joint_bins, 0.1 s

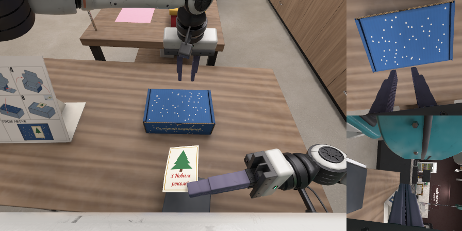R joints 26 75 -66 135 148 -36 -8, 209 -42 194, -15 98 -16, 9 18 98, 0. L joints 105 -2 -111 65 102 -72 62, 560 -43 183, 20 -1 -98, 4 100 0, 30. Torso joints 372. Base. Head 0 55. Camera 142 0 550, 57 0 -82, 0 -100 0

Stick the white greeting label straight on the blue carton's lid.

134 123 129 120 130 121 138 0 128 128 128 128 128 128 128 60 128 128 128 128 128 128
